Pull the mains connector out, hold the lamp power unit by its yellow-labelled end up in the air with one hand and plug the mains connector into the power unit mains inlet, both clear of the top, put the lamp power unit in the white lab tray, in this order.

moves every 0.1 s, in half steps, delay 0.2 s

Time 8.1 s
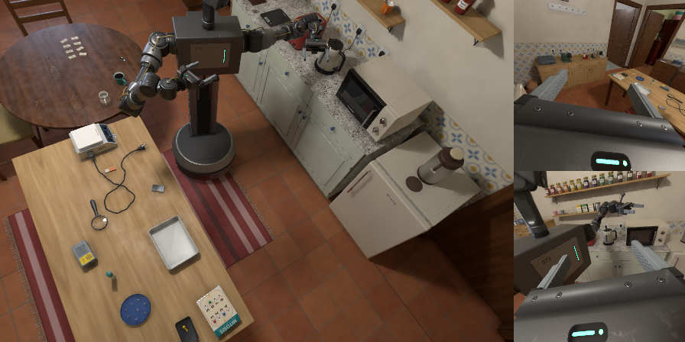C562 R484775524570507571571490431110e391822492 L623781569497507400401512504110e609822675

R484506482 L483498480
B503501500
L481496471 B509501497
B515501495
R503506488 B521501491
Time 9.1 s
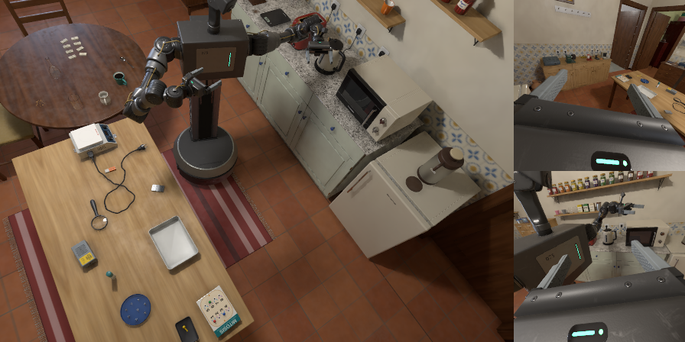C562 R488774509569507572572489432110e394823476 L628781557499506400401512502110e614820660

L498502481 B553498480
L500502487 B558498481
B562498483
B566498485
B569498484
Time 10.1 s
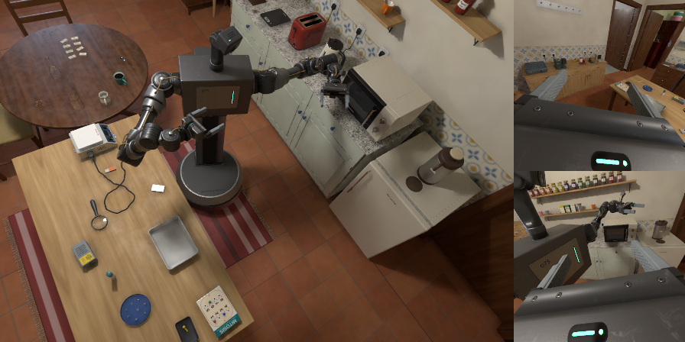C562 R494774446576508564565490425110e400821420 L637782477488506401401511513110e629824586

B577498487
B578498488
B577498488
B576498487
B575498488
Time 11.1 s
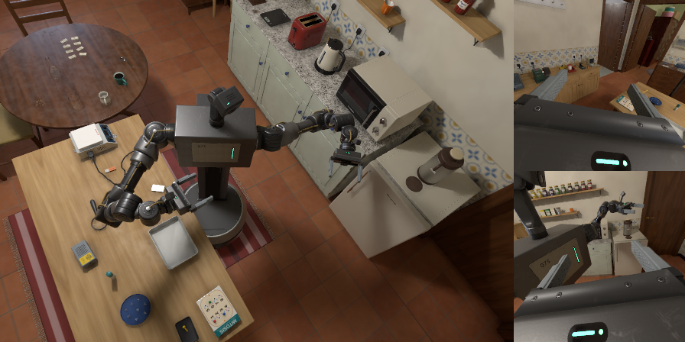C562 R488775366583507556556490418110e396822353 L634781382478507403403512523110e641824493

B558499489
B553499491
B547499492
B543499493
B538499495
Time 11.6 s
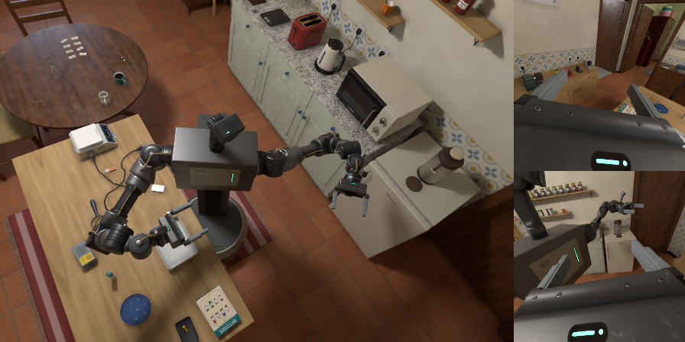C562 R485775336585507552553490416110e392822328 L631781347474507404405512527110e643824458

B532500497
B526500498
B521500498
B515500498
B509500499
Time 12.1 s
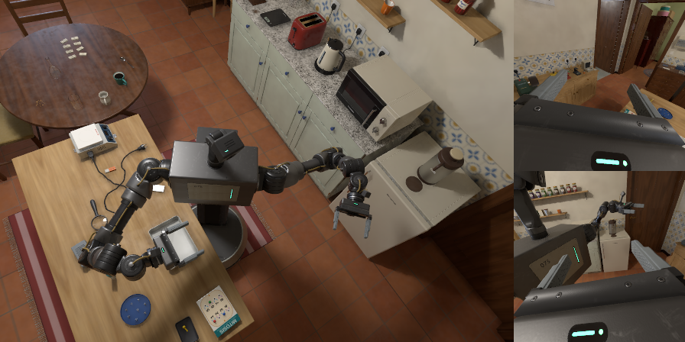C562 R483775321586507551551490415110e390822314 L630781329472507404405512529110e644824439

hold
hold
hold
hold
hold
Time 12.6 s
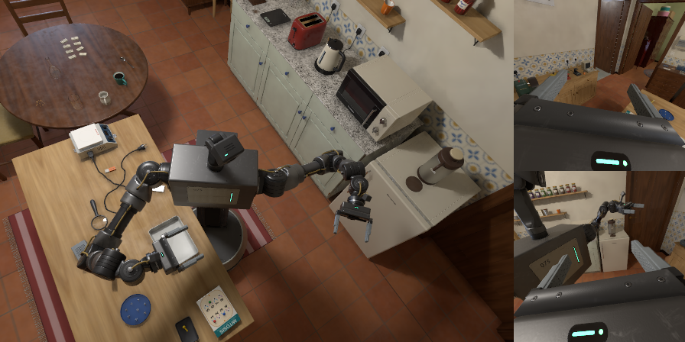C562 R484775320586507551551490415110e390822311 L630781327472507404405512529110e644824437

hold
hold
hold
hold
B500500498
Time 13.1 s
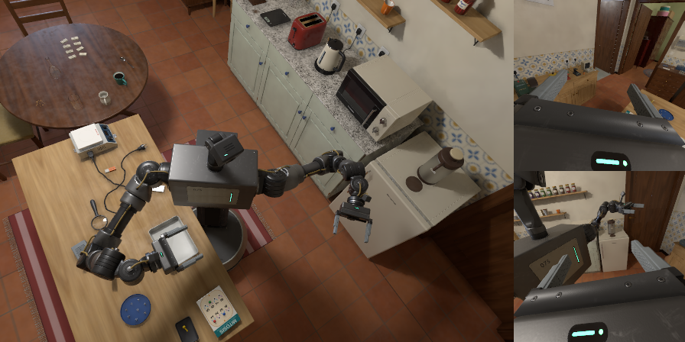C562 R483775319586507551551490415110e390822312 L630781327472507404405512529110e644824436

B500500492
B500500484
B500500476
R497502500 L497502498 B500500469
B500500462
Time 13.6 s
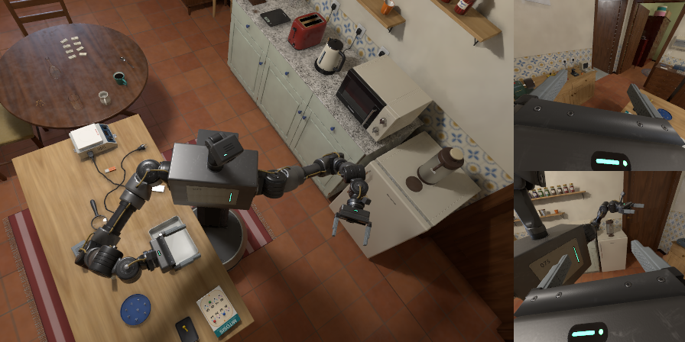C562 R480775320588507547548490413110e386822316 L626781322468507406406512533110e645824431

R497502501 B500500456
B500500449
L498502499 B500500442
B500500437
R497502501 B500500432
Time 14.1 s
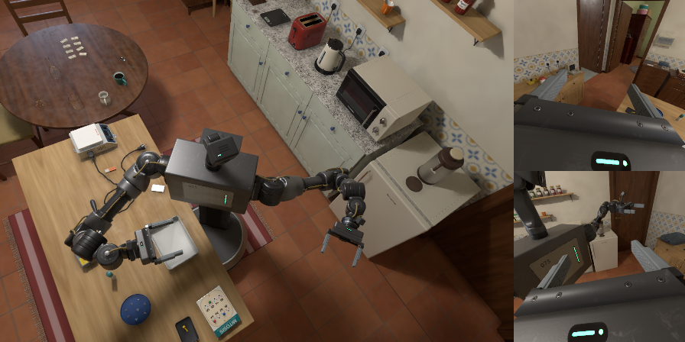C562 R465775324595507532533490406110e372822336 L609781301453507412413512548110e646824406

B500500427
B500500422
B499500418
R498502501 L498502501 B499500417
B500500414
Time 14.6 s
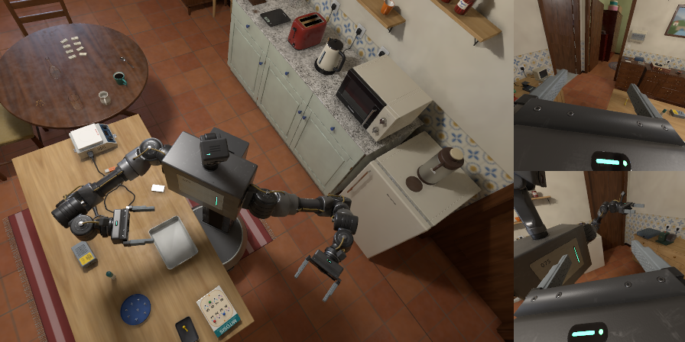C562 R443775336600507506507490401110e356822371 L576781275431507428429512569110e639824367

B500500413
B500500411
B500500410
B500500412
B499500413
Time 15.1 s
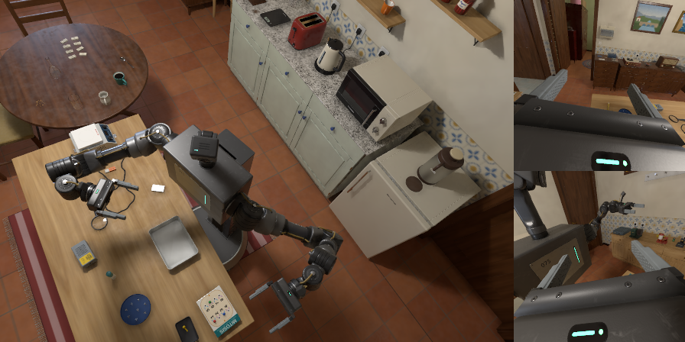C562 R422775357596507475475490404110e351822417 L530781258412507453454512588110e618824325

L500502500 B499500414
B500500418
B500500420
B500500423
B500500428
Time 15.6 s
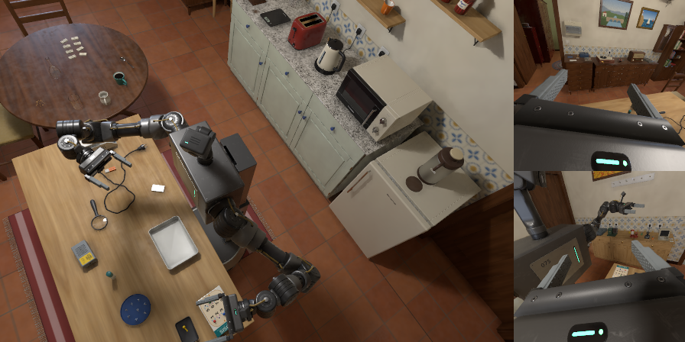C562 R409775382584507447448490416110e359822461 L482781255402507481482512598110e586824292

L503502501 B500500433
B500500438
R502502499 L504502499 B500500445
B500500450
B499500457
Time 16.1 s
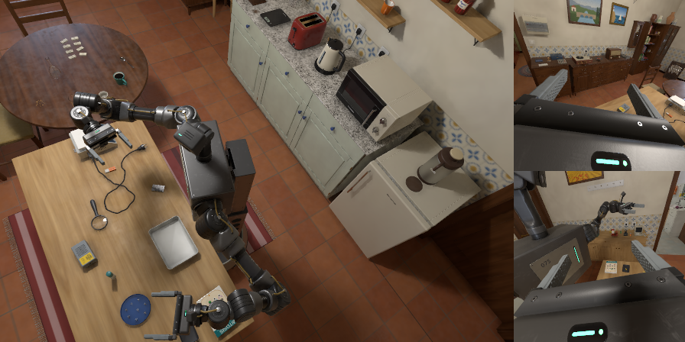C562 R404775404569507428429490430110e375822492 L446781263400507505506512599110e556824274

B500500463
L503502500 B500500470
B500500478
B500500486
R501502496 L504502499
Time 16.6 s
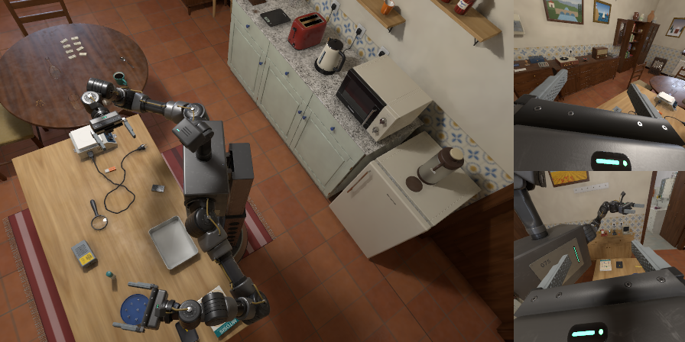C562 R404775415560507420421490440110e386822507 L428781270402507517518512598110e539824268

hold
hold
R501502501
hold
hold
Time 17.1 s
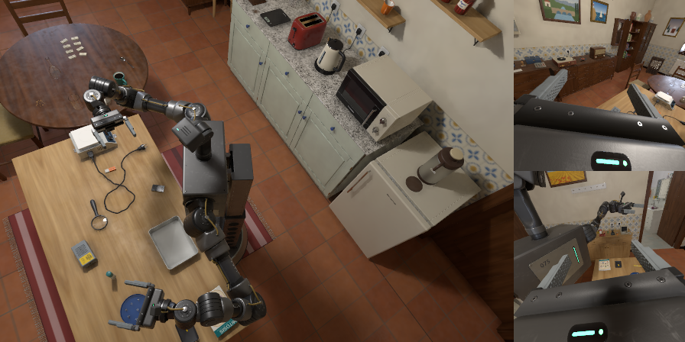C562 R404775416559507420420490441110e387822508 L427781271402507518519512597110e537824268

hold
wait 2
E487514
E463541
E431576
E404606
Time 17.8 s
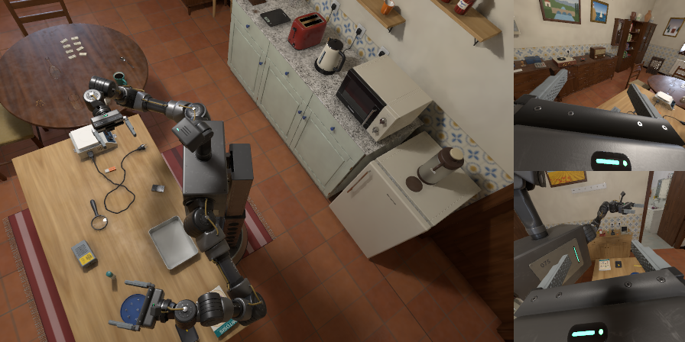C562 R404775416559507420420490440110e387822508 L427781271402507518519512597110e537824268

E390621
E393617
E413596
E444561
hold
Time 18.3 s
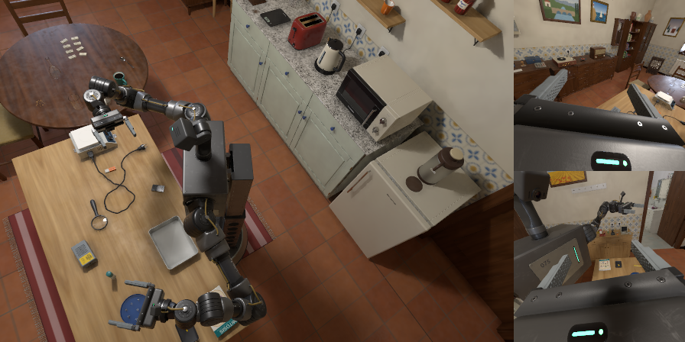C562 R404775416559507420420490440110e387822508 L427781271402507518519512597110e537824268

hold
hold
hold
hold
hold
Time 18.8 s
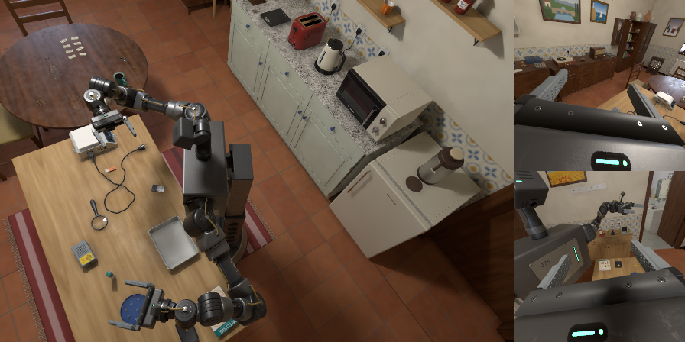C562 R404775416559507420420490440110e387822508 L427781271402507518519512597110e537824268

hold
Re504482519
Re510468539
Re515460550
Re515456548
Re514454544
R500502500e518454540
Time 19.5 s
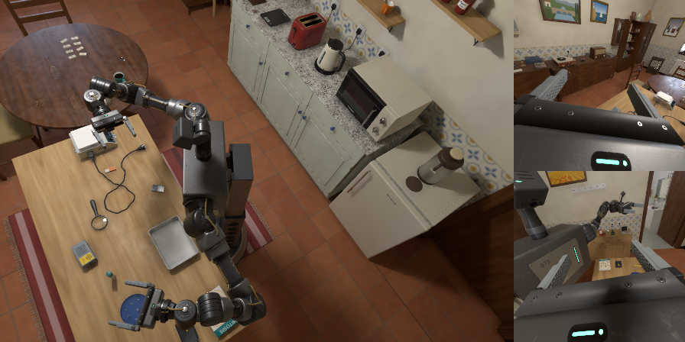C562 R404775416559507420420490440110e390816516 L427781271402507518519512597110e537824268

R498506500500502498500e513462533 L498506500
R494512503498506498500e515488526 L494512503500502498500
R485522507499512494500e514510524 L489520509498502496500
R475536509497522488500 L485528512496502496500
R467548513496528483500 L480536516497504494500
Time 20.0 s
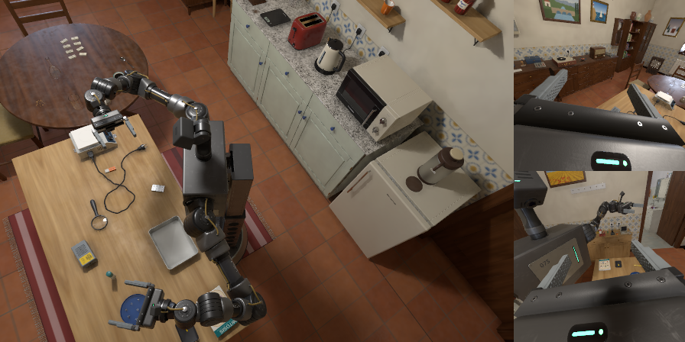C562 R404776416557506418419490443110e394811525 L426782271402508519520512597110e537824268

R460558516494534483500 L474546519497506492500
R458560516496536483500 L469552523497506492500
R458560516496536481500 L467558525495508489500
R460558516496534481500 L465562525495508489500
R460560516498534482500 L465562525495508489500e476492483
